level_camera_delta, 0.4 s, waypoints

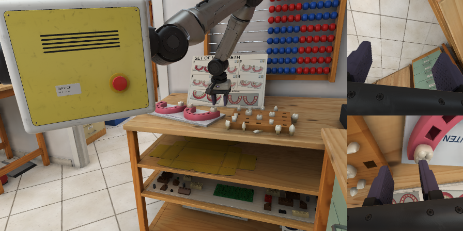R 195 325 1113, 7 98 17, -91 0 40, 41. L -403 55 1046, 0 100 0, 93 0 36, 94. Base. Camera 1196, -2 32 95, 100 6 0

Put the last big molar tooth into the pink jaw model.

R538499492494445501499 L500500500 B500500500
